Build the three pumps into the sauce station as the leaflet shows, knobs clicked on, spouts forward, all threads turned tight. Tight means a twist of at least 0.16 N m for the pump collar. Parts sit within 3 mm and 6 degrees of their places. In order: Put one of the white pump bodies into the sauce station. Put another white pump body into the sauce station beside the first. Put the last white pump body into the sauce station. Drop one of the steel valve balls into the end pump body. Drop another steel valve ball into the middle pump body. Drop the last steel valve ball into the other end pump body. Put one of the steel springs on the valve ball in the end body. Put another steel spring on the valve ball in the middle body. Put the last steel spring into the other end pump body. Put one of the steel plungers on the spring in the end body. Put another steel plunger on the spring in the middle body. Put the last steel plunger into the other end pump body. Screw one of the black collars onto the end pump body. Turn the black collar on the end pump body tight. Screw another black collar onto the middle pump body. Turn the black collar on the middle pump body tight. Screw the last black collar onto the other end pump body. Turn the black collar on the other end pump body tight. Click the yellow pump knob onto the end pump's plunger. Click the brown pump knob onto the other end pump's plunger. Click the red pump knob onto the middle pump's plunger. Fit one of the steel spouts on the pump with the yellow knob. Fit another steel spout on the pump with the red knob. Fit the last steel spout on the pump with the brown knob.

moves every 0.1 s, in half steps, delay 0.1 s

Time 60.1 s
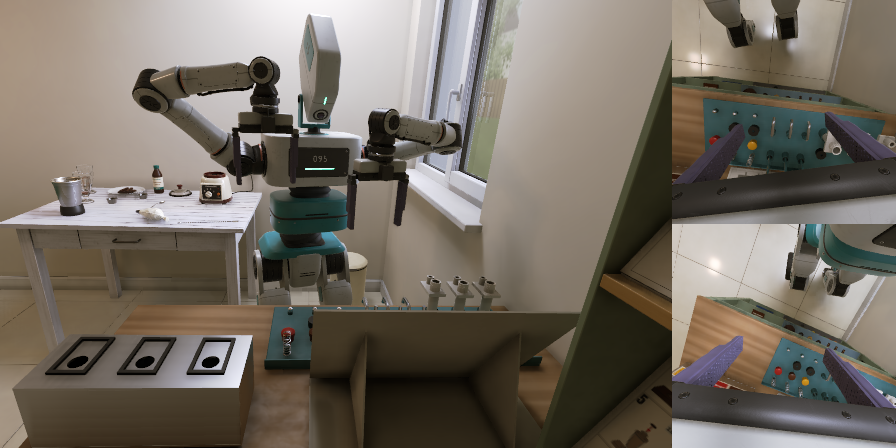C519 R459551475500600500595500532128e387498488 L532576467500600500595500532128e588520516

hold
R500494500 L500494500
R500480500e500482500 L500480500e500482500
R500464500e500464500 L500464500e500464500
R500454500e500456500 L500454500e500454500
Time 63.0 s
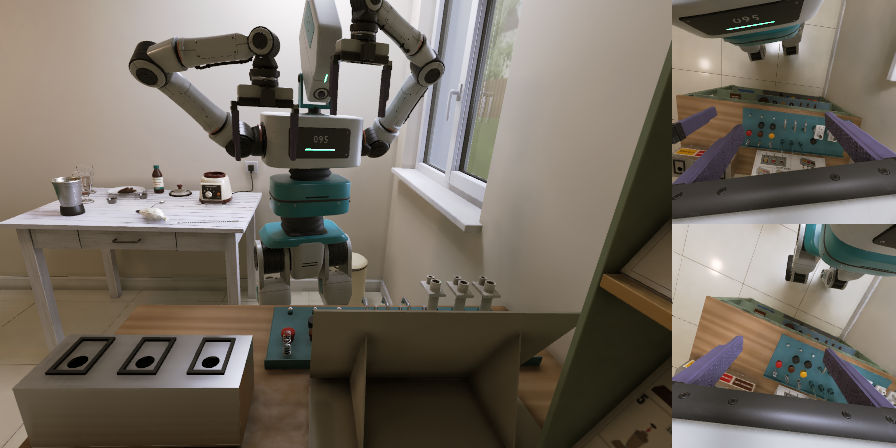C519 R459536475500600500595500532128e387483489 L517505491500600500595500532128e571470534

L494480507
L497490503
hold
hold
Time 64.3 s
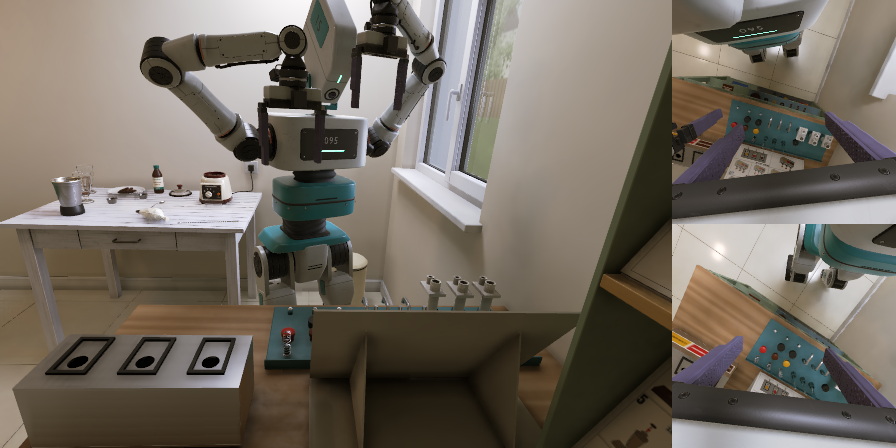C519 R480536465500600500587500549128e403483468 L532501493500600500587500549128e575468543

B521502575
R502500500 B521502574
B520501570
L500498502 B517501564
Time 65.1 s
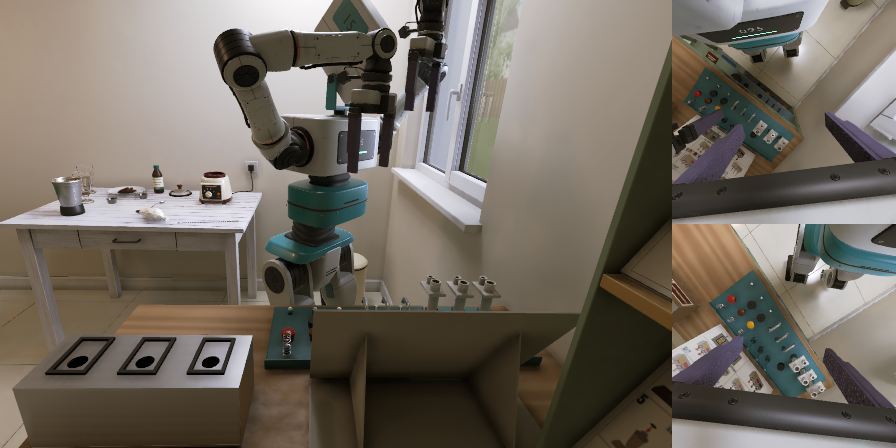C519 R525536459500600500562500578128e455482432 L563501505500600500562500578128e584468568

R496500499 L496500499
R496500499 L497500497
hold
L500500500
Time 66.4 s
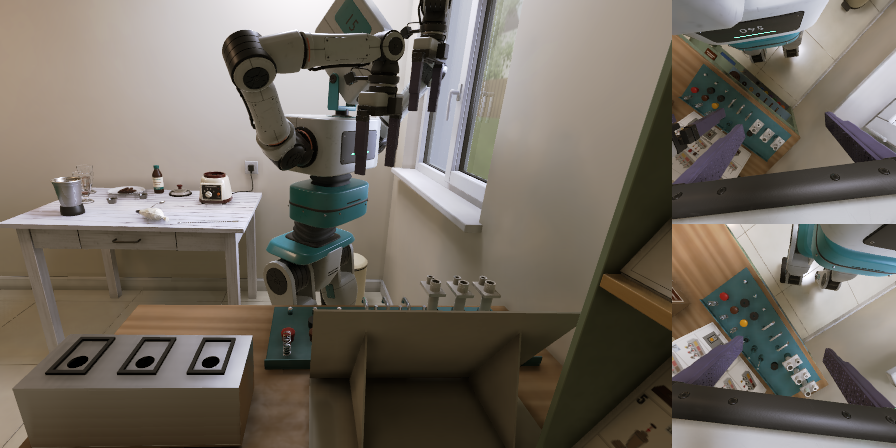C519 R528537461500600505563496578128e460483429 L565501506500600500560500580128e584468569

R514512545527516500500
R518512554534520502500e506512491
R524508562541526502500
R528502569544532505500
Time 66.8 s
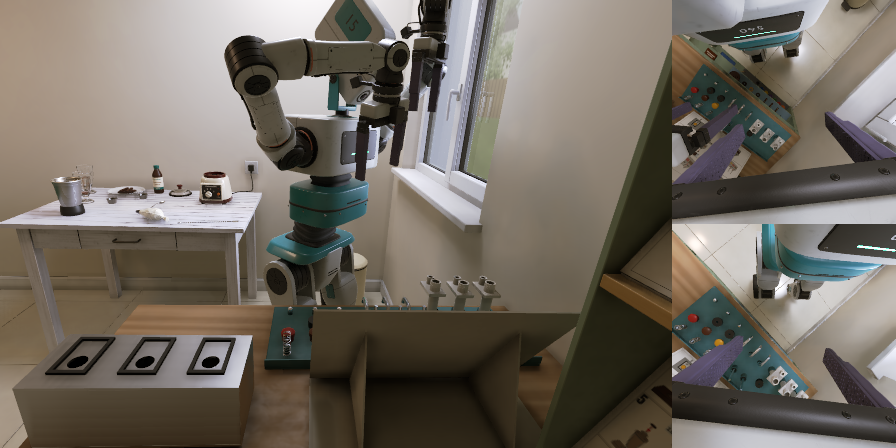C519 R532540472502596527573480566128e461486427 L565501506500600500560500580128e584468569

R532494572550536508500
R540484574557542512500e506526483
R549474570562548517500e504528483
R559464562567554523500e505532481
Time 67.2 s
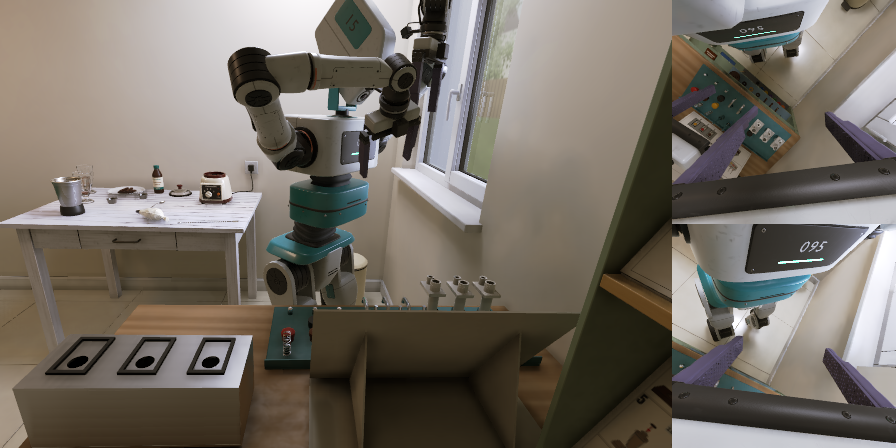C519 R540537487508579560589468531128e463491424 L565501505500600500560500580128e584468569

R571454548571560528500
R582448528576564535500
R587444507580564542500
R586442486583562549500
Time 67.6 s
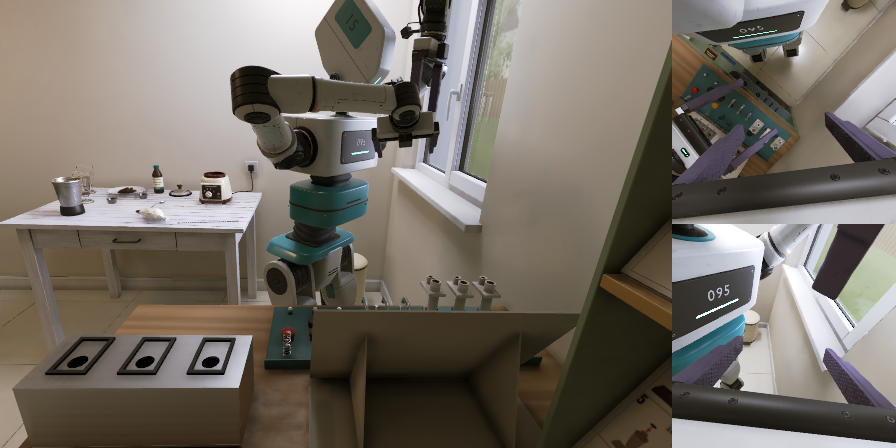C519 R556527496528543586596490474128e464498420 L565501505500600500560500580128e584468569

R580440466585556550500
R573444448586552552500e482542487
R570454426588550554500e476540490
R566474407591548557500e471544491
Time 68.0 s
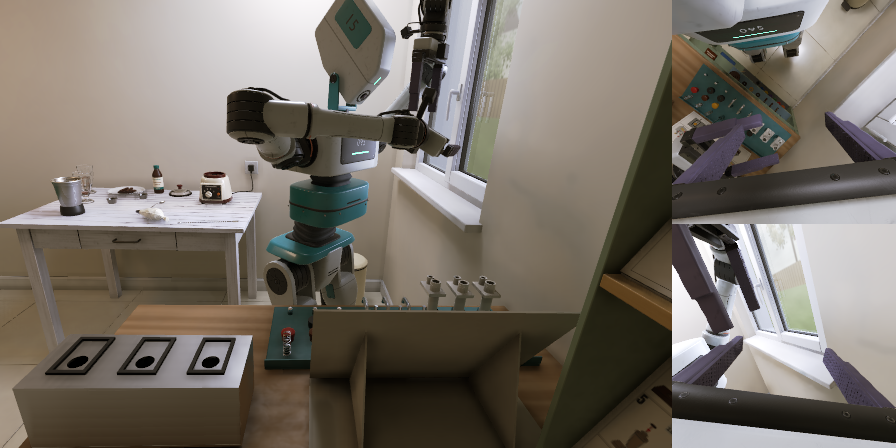C519 R573515488555504583571551451128e463507416 L565501505500600500560500580128e584468569

R564498390594546560500
R557528378597544565500
R546556371601542566500
R534586370603542568500
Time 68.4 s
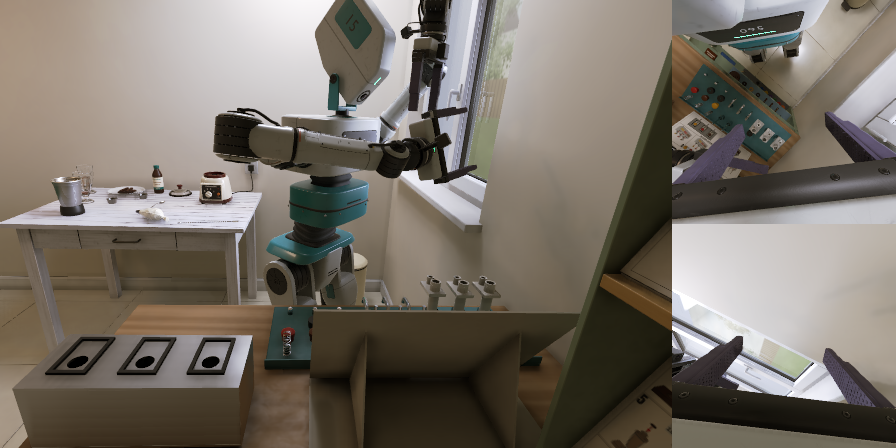C519 R586518463583486554521597492128e457517415 L565501505500600500560500580128e584468569

R517616379605540569500
R495640394608538570500
R477658416610536572500
R474658448610534572500
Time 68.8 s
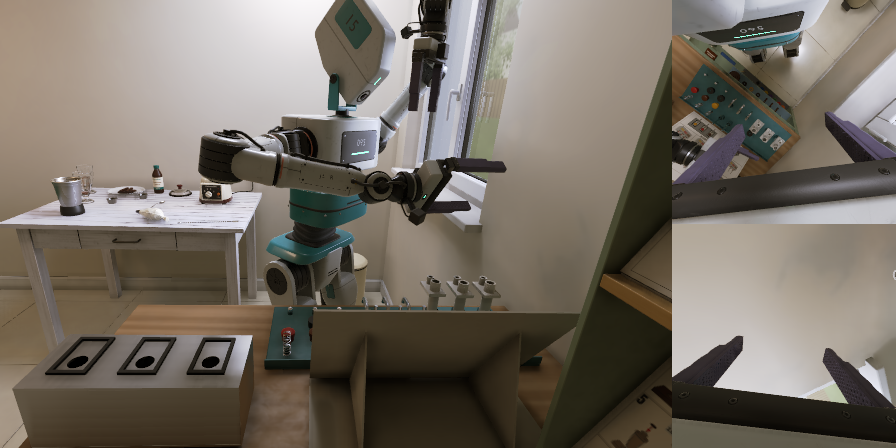C519 R588545438597505522481571567128e450526415 L565501505500600500560500580128e584468569

R489624485597526567500e513504497 Le500500498
R512580511575520555500e544488490
R526550521558518547500e556478489
R526538521553522546500e564478491
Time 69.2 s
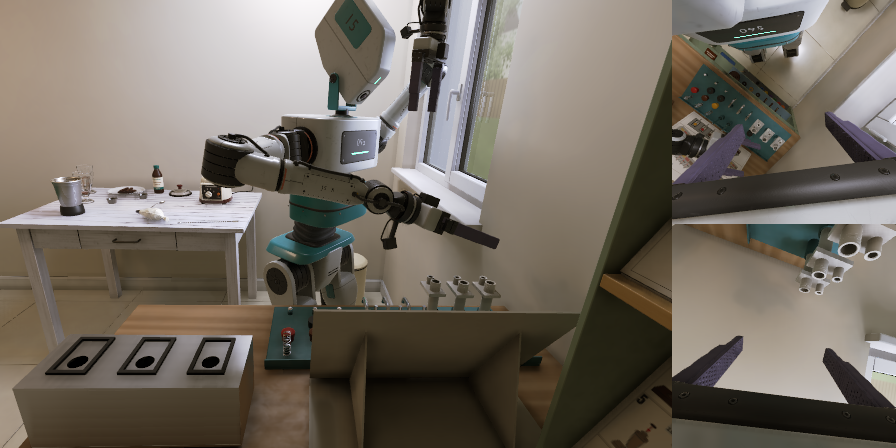C519 R587569437591537519479503598128e451528415 L565501505500600500560500580128e584468569

R520534519549524545500e559474494
R516530520545528544500e561472496
R512528519541532543500
R508522518535534542500
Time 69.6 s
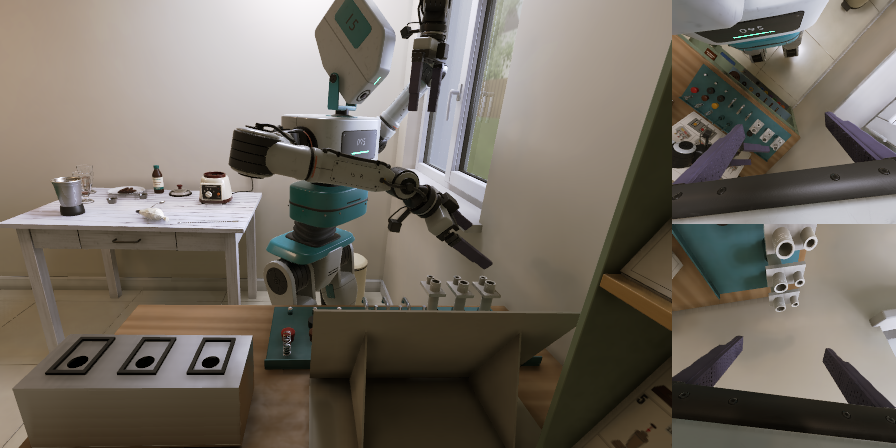C519 R591576441578559520504464593128e465523413 L565501505500600500560500580128e584468569

R504520517531536541500
R501516515528538538500
R497512512524540535500
R495510511521540534500
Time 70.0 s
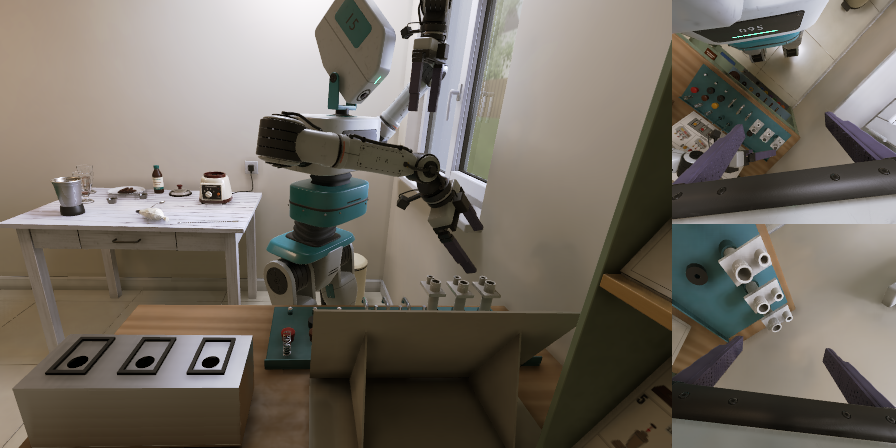C519 R592580445563576516541450576128e477517414 L565501505500600500560500580128e585468569

R493506511517540531500
R488506507515540530500
R483508504511542530500
R474510498508542533500
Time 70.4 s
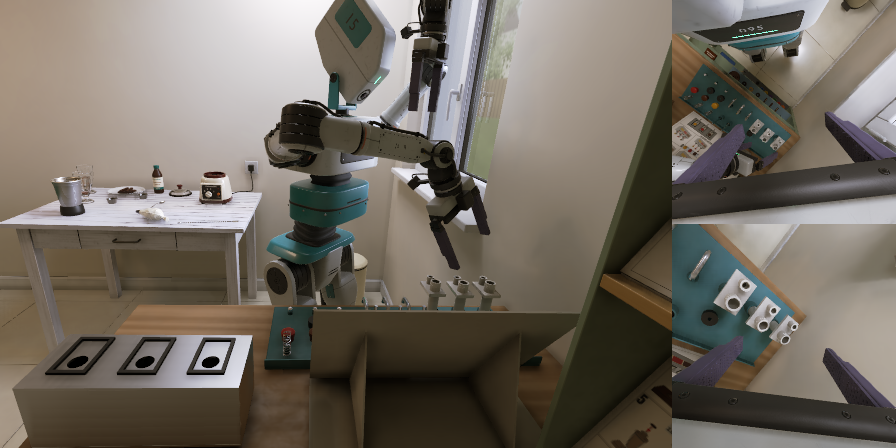C519 R590582446547588509573456552128e486512417 L565501506500600500560500580128e585468569

R465512493506538534500e534490514
R461512490504534534500e528498511
R461510492503528530500e526500511
R464506495502524527500e522498510
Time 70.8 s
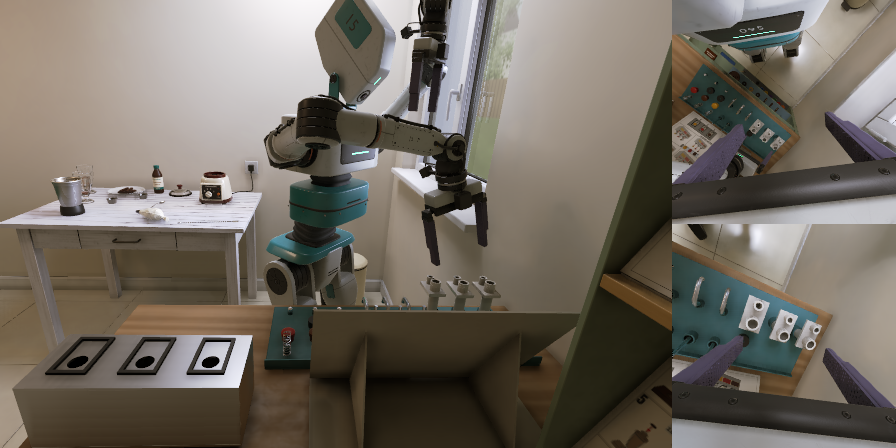C519 R582584445525597503593475527128e494509420 L565501505500600500560500580128e584468569

R466504496500522525500e522498510
R469502499501518521500e517500506
R475500500500514518500e515502506
R480498499499512514500
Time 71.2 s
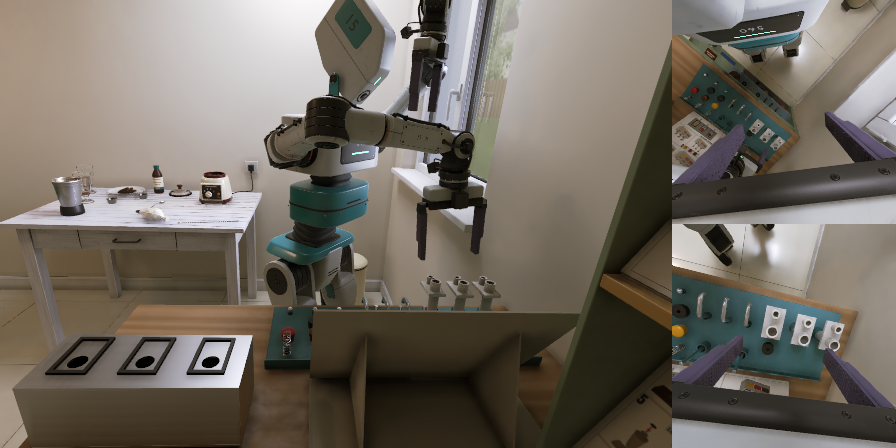C519 R575585444508600501599492512128e498508422 L565501506500600500560500580128e584468569

R484498500500510510500
R487498501500506508500
hold
R498500500500502502500
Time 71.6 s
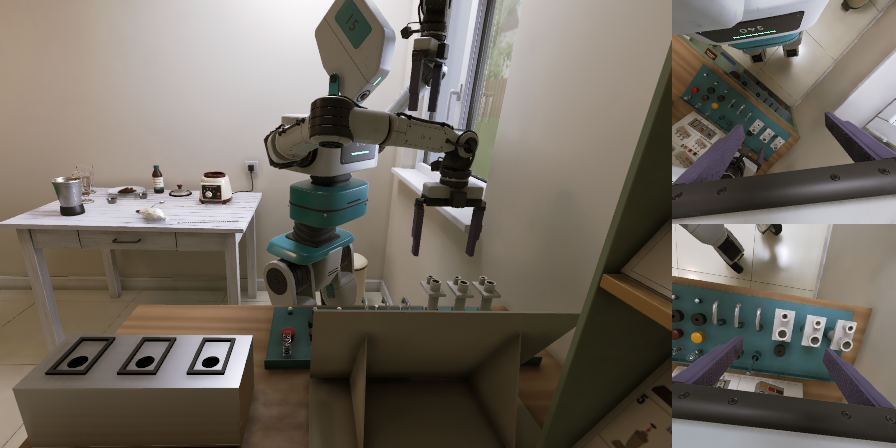C519 R572584444501600500600499506128e500508423 L565501505500600500560500580128e584468569

hold
hold
R500512500500500500460
R500526500500500500460
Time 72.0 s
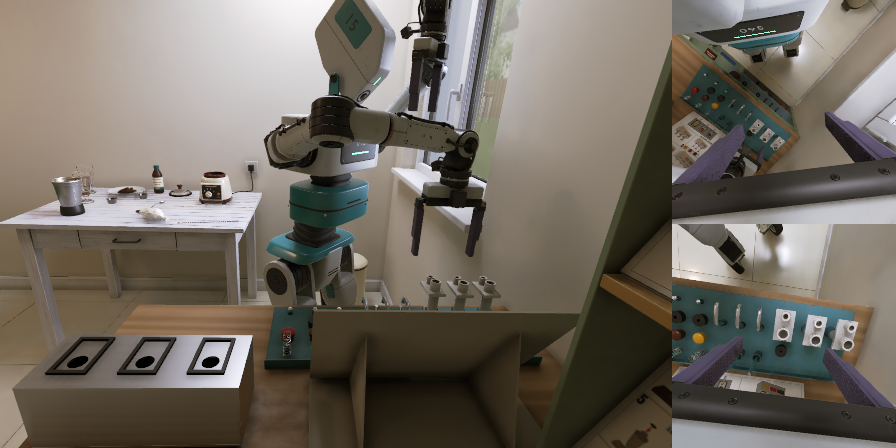C519 R572584444500600500600500505128e500508423 L565501505500600500560500580128e584468569

R500542500500500500460
R500552500
R500550500
R502538500500500500460
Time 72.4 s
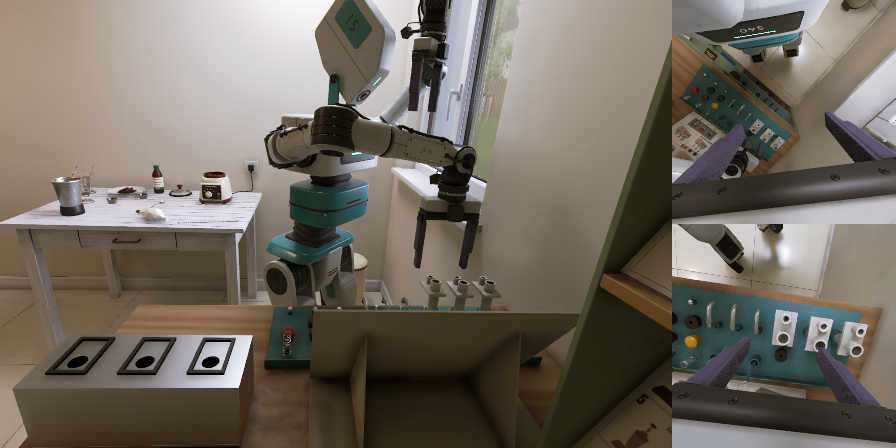C519 R572594444500600500600500505096e501512422 L565501505500600500560500580128e584468569

R500526500500500500460
R500516500500500498479
R500508500
R500502500500500500500
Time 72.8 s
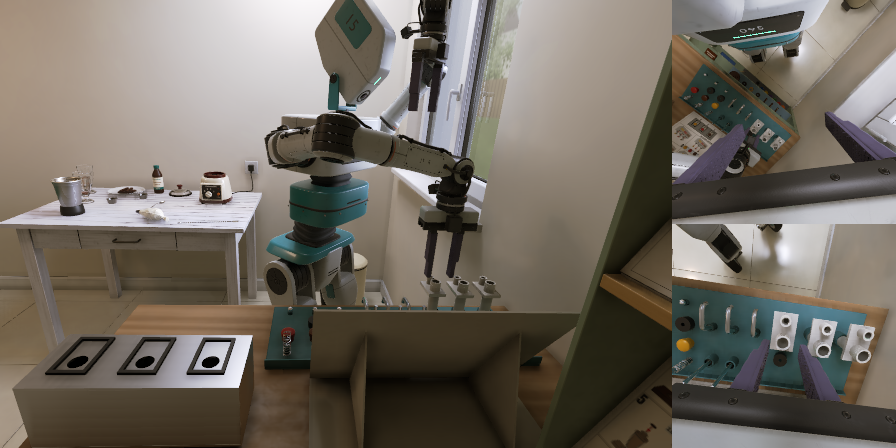C519 R572599444500600500600500505046e502515422 L565501505500600500560500580128e584468569

R500500500
hold
R498502500
R497512503496500499500
R497522505494500501500
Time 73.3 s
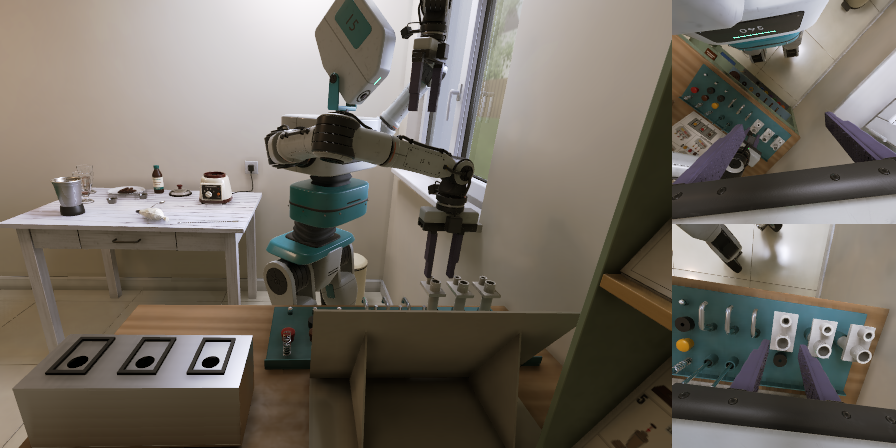C519 R572599444500600500600500505046e502516422 L565501506500600500560500580128e584468569

R497532505494500501500
R500536502
R500530500
R500520498
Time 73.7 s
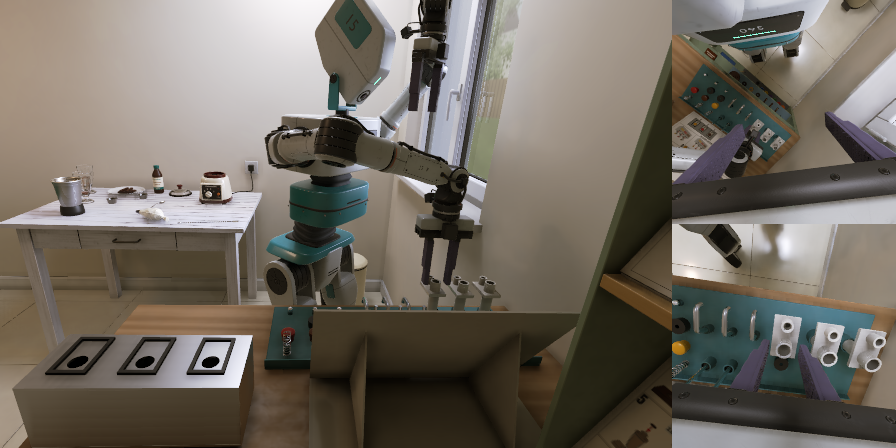C519 R571606445500600496600500505046e503518422 L565501506500600500560500580128e584468569

hold
hold
R500500500500500500460
R500500500500500500460
R500500500500500500460
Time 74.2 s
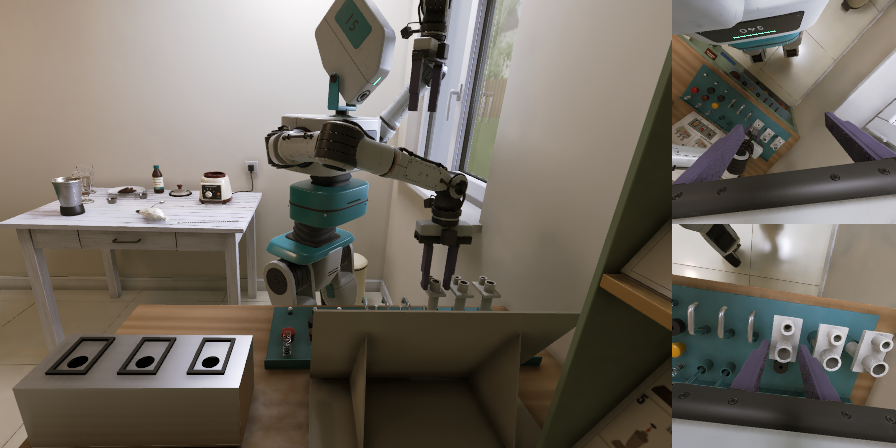C519 R571608445500600496600500505046e504519422 L565501505500600500560500580128e584468569

hold
R500500500500500500460
R500500500500500500475
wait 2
R500480500
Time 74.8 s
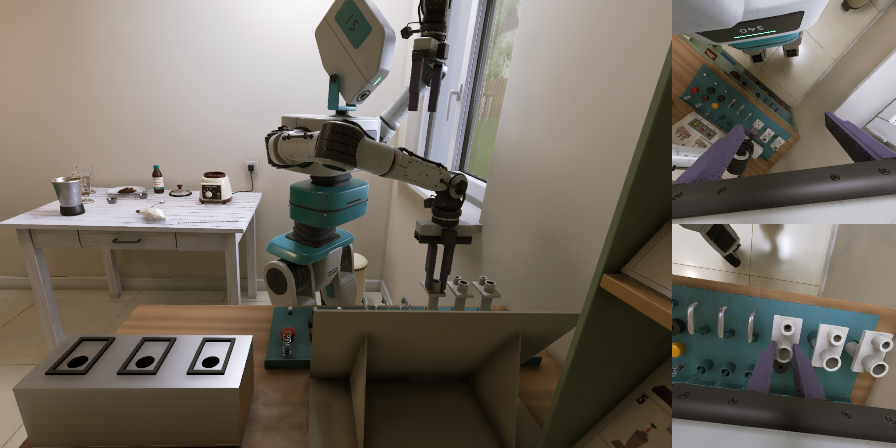C519 R571608445500600496600500505025e504519422 L565501505500600500560500580128e584468569

R500460500e490476500
R496440499e485464501
R487428495e476466496
R459434482e450470486
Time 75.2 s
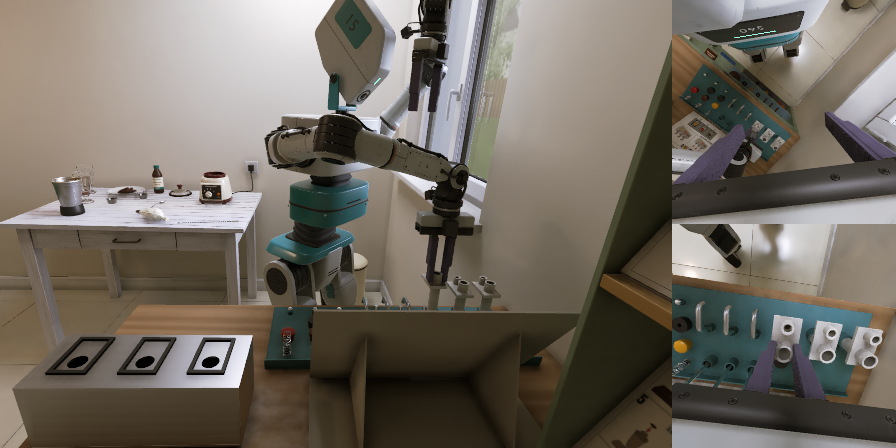C519 R571601445501600496600500505025e502515422 L565501505500600500560500580128e584468569

R431448469502500500500e423476477
R412466458e406488473
R404476454e397500475
R402484455e393504482
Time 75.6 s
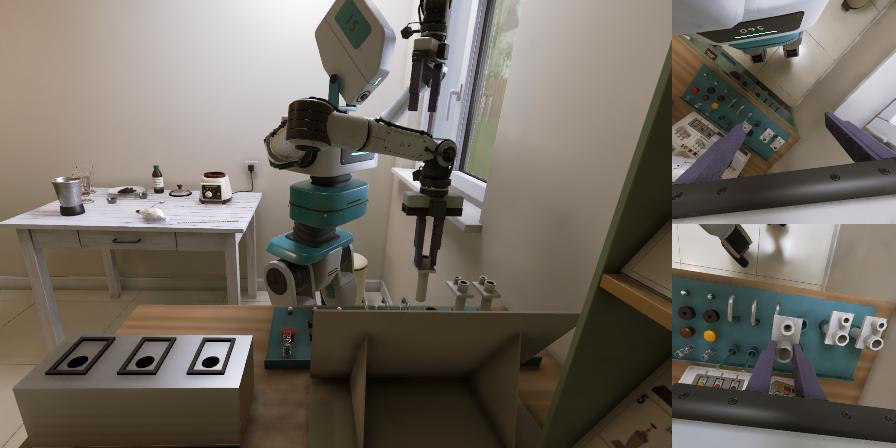C519 R558589439501600497600499505025e486510418 L565501505500600500560500580128e584468569

R400486455
R400484453
R400484453
R400486453
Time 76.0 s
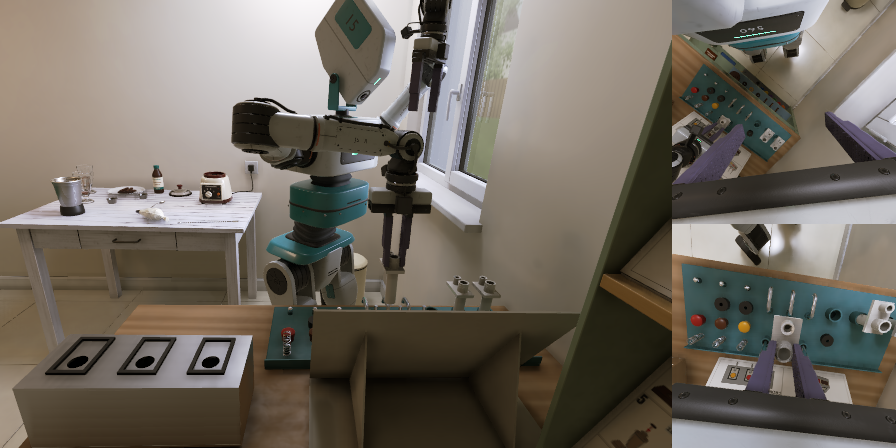C519 R536585429501600497600499505025e462513415 L565501505500600500560500580128e584468569

R400486453
R400484453501502502500
R400484455
R400484453
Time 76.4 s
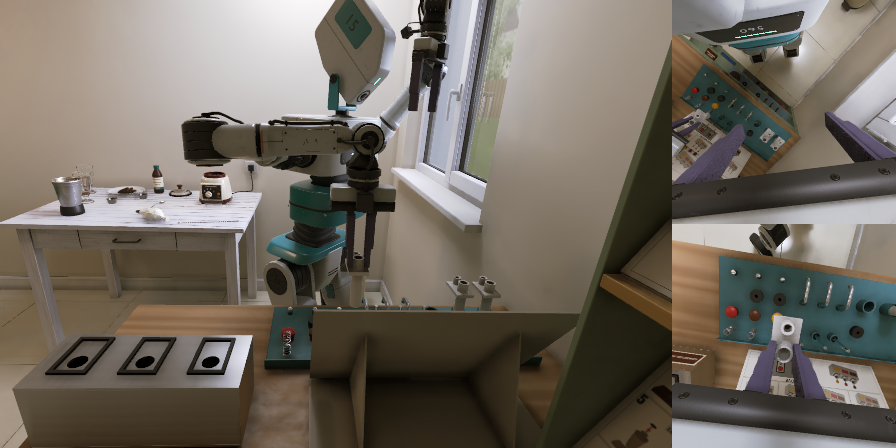C519 R515582419501600498600499505025e439521419 L565501505500600500560500580128e584468569

R400486453
R398484452
R398484452
R398484452e457546539
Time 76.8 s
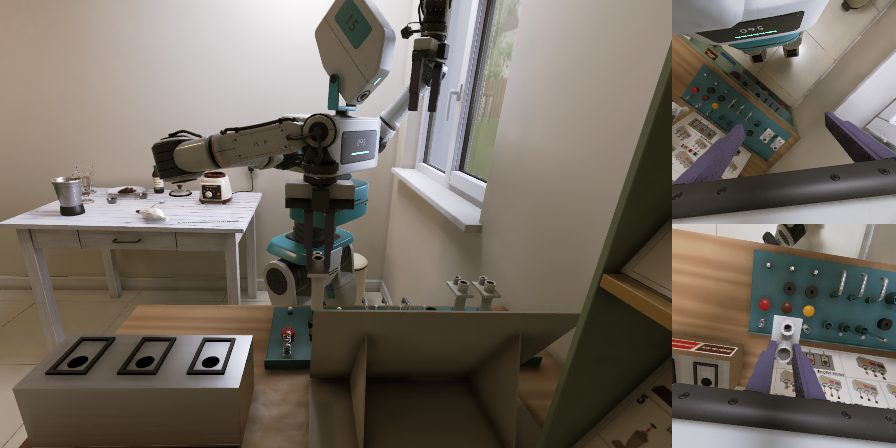C519 R493579409501600498600499505025e422532428 L565501505500600500560500580128e584468569

R401484451e465538535
R401486451e467522535
R398486452e469506534
R398486452500502502500e472490530
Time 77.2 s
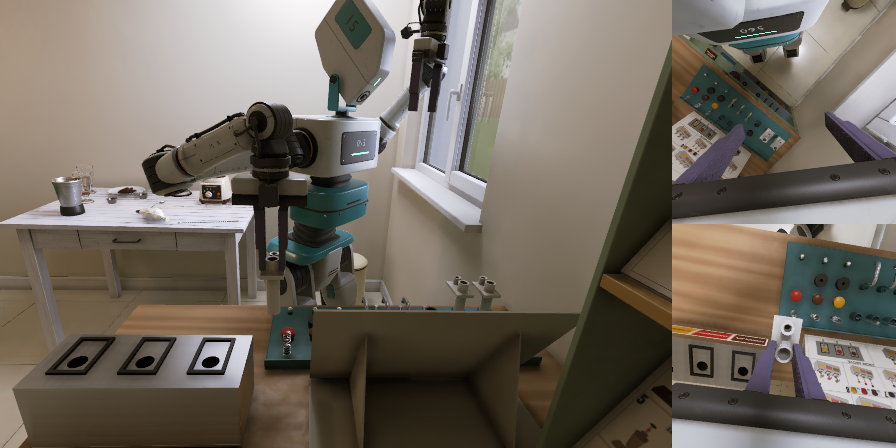C519 R471575399501600498600499505025e413540437 L565501505500600500560500580128e584468569

R398490452e472484530
R398494452e474480529
R396498452500500502500e480474522
R397500450e483464519
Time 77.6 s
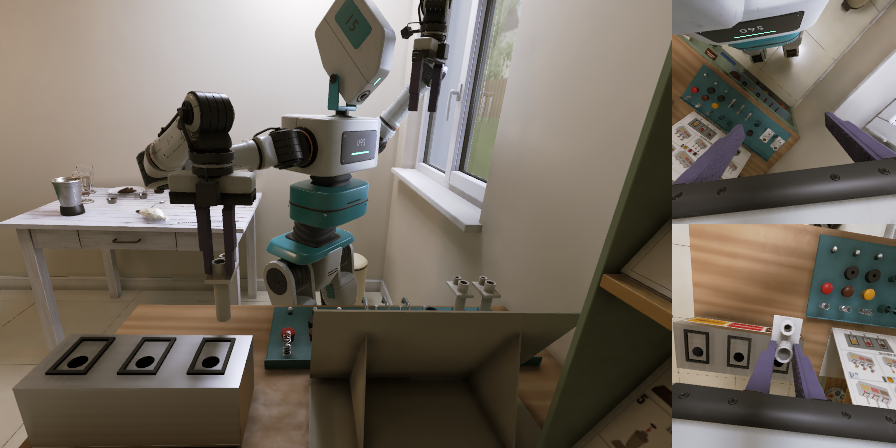C519 R450573389501600499600499504025e407537444 L565501505500600500560500580128e584468569

R399500450e486458513
R399498450e494454509 Le502500500
R399500450e500456502
R399502450499502504500e512470486
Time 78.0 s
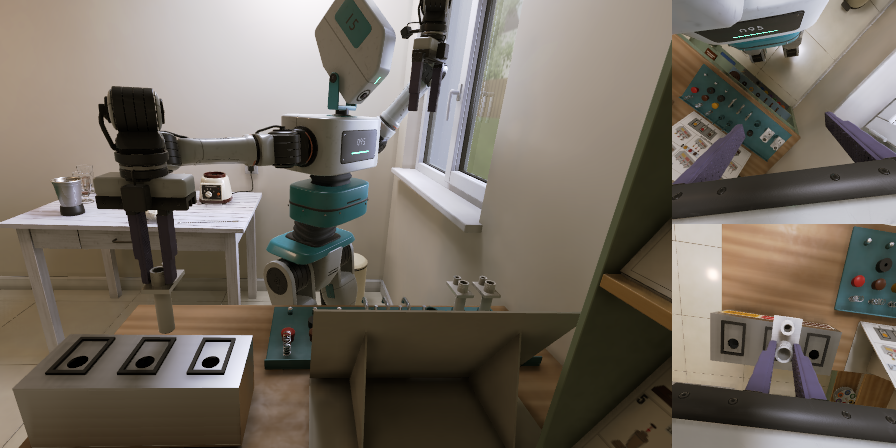C519 R428573379501600500600499504025e404529447 L565501505500600500560500580128e585468569

R403504451
R417506459
R434506467
R456506479
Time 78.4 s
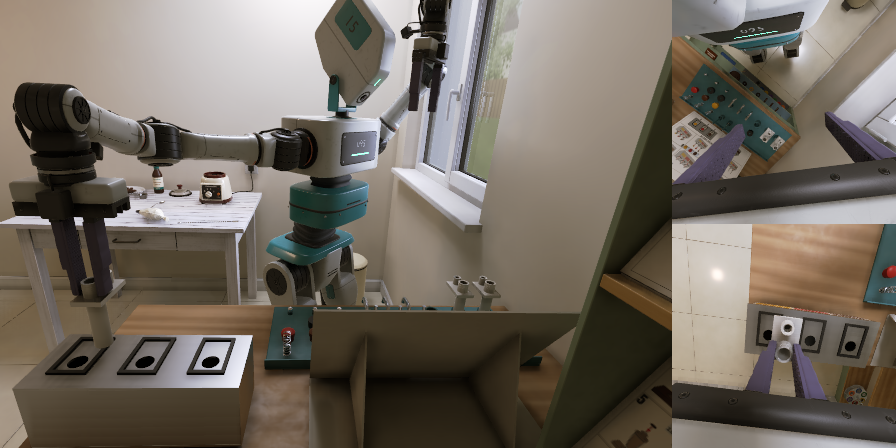C519 R408574370501600500600499503025e407525443 L565501505500600500560500580128e584469569

R475504486
R488502491
R497502497500500500500
hold
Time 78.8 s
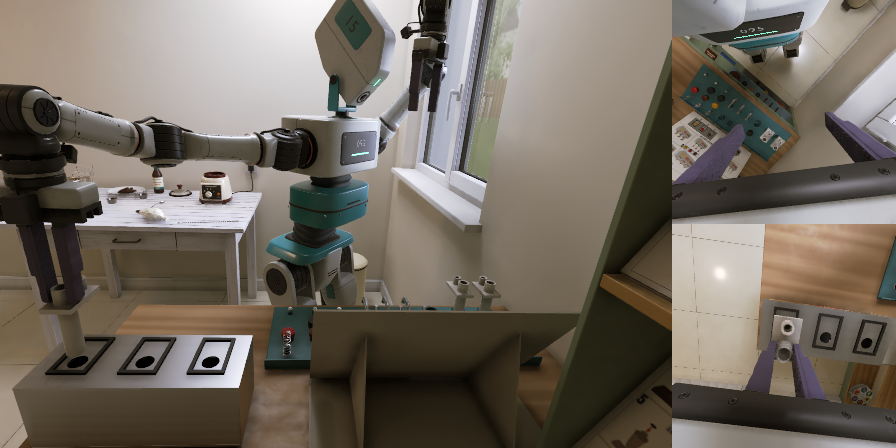C519 R401575367500600500600500503025e410525439 L565501505500600500560500580128e584469569

hold
R500510500
R500524500
R500532500
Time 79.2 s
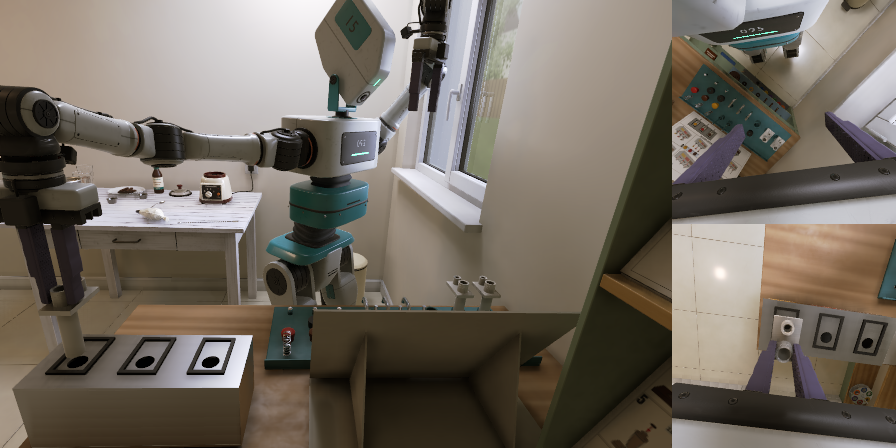C519 R401576367500600500600500503025e410525440 L565501506500600500560500580128e584469569

R500536500
R500550498
R500562500
R500562500
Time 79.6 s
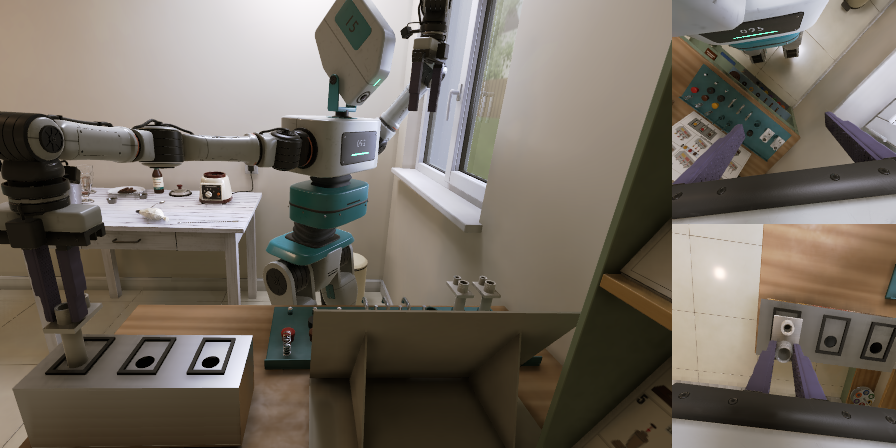C519 R401585367500600500600500503025e409527441 L565501506500600500560500580128e584469569

R500554500
R500538500
R500522500
hold
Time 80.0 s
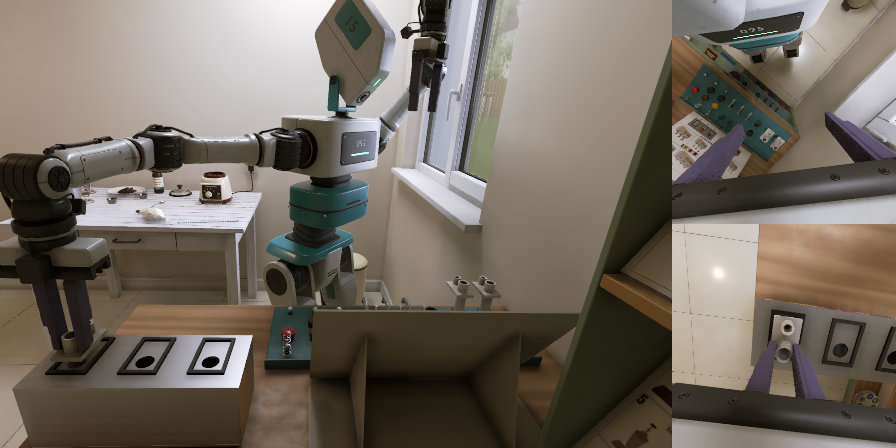C519 R401596366500600500600500503025e408528442 L565501505500600500560500580128e584469569

R500502500
hold
hold
R500504500
R500510500
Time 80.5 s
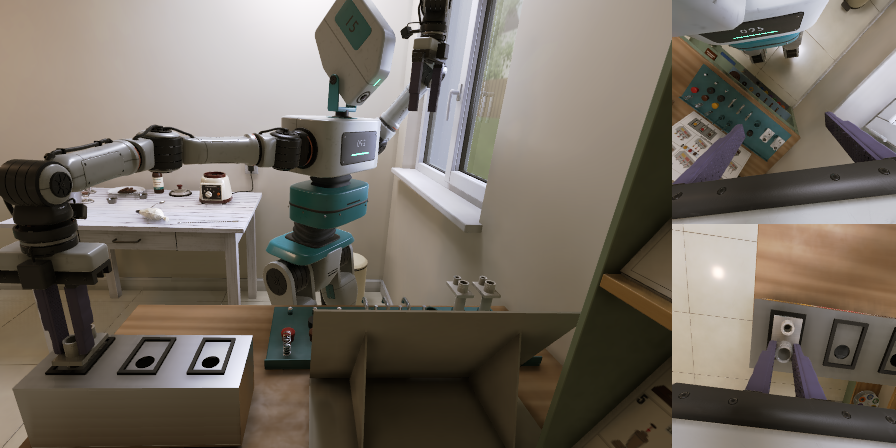C519 R401598367500600500600500503025e408528442 L565501505500600500560500580128e584469569

R500514500
R500512500
R500506500
R500502500
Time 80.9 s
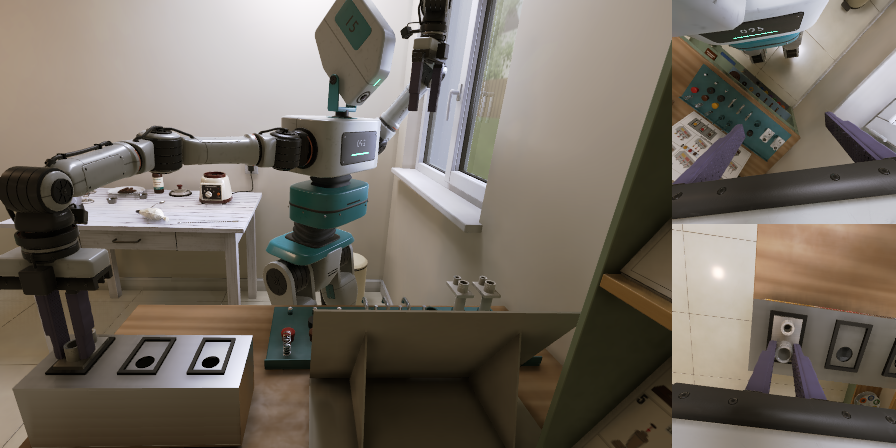C519 R401600367500600500600500503025e408529442 L565501505500600500560500580128e584469569

hold
hold
R500502500500500500521
hold
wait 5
